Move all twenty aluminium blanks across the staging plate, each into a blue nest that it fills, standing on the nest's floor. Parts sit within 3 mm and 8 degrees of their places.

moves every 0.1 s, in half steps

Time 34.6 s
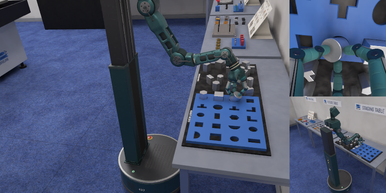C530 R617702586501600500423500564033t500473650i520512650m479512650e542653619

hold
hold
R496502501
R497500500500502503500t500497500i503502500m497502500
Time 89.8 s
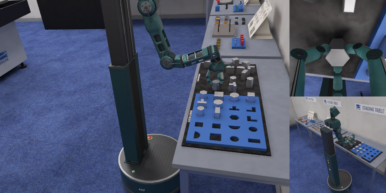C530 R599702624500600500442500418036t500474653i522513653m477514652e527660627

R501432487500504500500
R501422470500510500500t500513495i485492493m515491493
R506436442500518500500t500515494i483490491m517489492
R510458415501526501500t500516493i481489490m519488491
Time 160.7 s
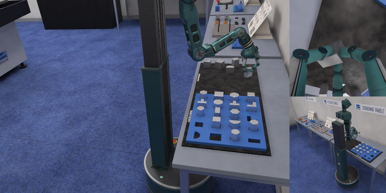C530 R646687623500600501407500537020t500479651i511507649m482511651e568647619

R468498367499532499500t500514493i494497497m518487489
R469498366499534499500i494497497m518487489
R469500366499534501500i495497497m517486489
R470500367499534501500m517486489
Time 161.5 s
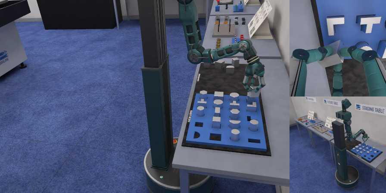C530 R634687565500600501436499577021t500479651i512507649m482511651e566648610

R476498364497530500500t499514493i495498498m517484488
R473498364497528500500t499515493i495498498m517484488
R470500365497526500500t499515493i496498498m517484488
R468498365497524500500t499515493i496498499m517484488
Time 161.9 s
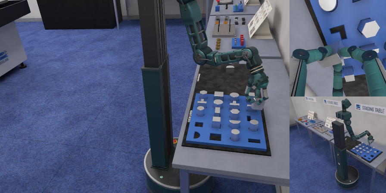C530 R627687536500600501453499588021t500479651i512507649m482510651e573645599

R463498366497524500500t499515493i497499499m516483488
R459498367499522499500t499515493i497499499m516483488
R455498372499520499500t499515493m516483488
R454498384497518500500t499515493i497499499m516483488
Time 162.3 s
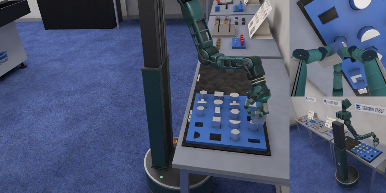C530 R618687509501600501468499595021t500479651i512507650m482510651e577638582

R458506403499516501500t499515493i498499499m516483488
R470532431499512501500t499515493i498500499m516483488
R483554458497506500500t499515492m516483488
R493556482t499515493i499500500m515482488
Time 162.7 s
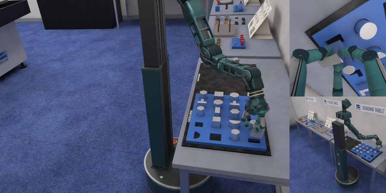C530 R612695496500600501475499597021t500479651i512507650m482510651e578632571

R500540494t499514493i499500500m515482488
R501520501t499514493i499500500m515482488
R501506501t499514493m515482489
Rt499515493m515482489
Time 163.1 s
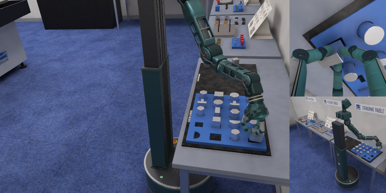C530 R612699495500600500475500597021t500479651i513507650m482510651e578631570

Rt499515493m515482489
R500498500499500499500t499515493m515482489
R496498501497500492500t499515493m515482489
R490500504494500483500t499515493m515482489
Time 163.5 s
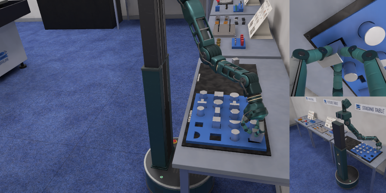C530 R612699495504600499475502597021t500479651i513507650m482510651e577632571

R486502509493500479500t499515493m515482489
R487502507493500482500t499515493m515482489
R492504503494500489500t499515493m515482489
R499508501499500496500t499515493m515482489
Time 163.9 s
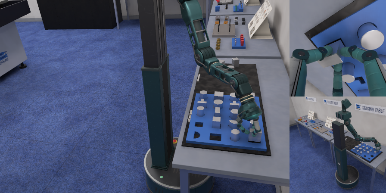C530 R610700496515599494475509596021t500479651i513507650m482510651e571637577

R501510499t499515493m515482489
R501510499t499515493m515482489
R500510500t499515493m515482489
R499508501t499515493m515482489
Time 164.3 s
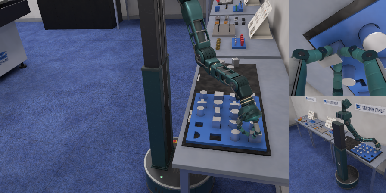C530 R610703496515599495475509597021t500479651i513507650m482510651e571637576

R499508501t499515493m515482489
R499510501t499515493m515482489
R500510500t499515493m515482489
R500510500t499515493m515482489
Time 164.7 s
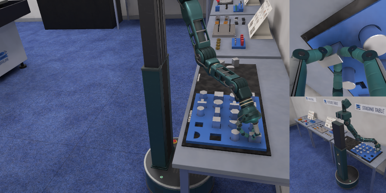C530 R610705496515599495475509597021t500479651i513507650m482510651e571637576

R500508500t499515493m515482489
R499506501t499515493m515482489
Rt499515493m515482489
Rt499515493m515482489
Rt499515493m515482489
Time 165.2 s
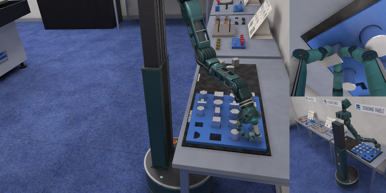C530 R610706496515599494475509596021t500479651i513507650m482510651e572636576

Rt499510496m511490494
R500504500t500502499m502497499
R500496500503500506500t500499500i501500500m499500500
R503476500509500520500t500498500i502501500
R506456503512500528500i503501500m499501500
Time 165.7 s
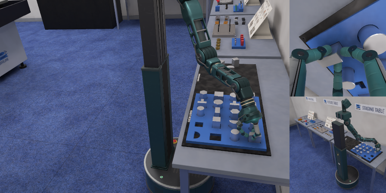C530 R610704496509600497475505597024t500477652i513508650m480511651e573635574

R511442514506506520500t500498499i503502500m499501499
R514448537501514507500t500497500i506503501m497502500
R520472565501524501500t500496501i508505502m497502501
R526492593501536501500i508504502m497502501
